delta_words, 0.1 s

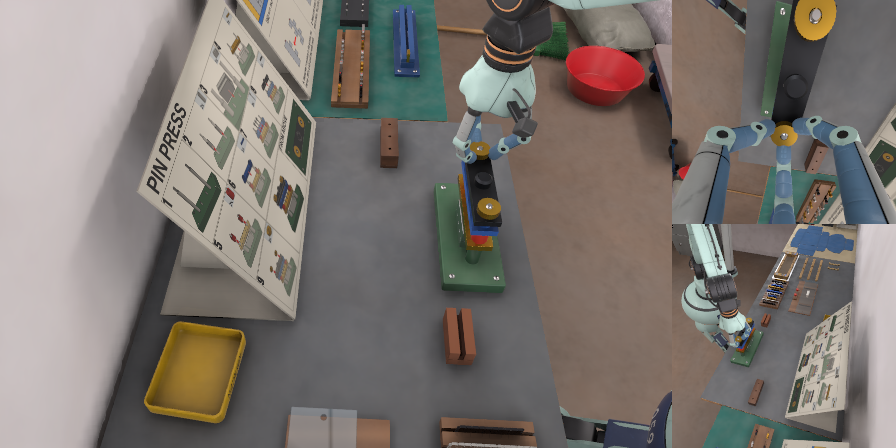R 209 546 583, -1 100 1, -93 -1 36, 24, tips 0 -20 145, 18 9 146, -17 9 145. Base. Camera 689, 0 78 63, 100 0 0

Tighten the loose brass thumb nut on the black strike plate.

R left 1 up 1 away 1 cw 27 close 15t500514493i480491490m517487489
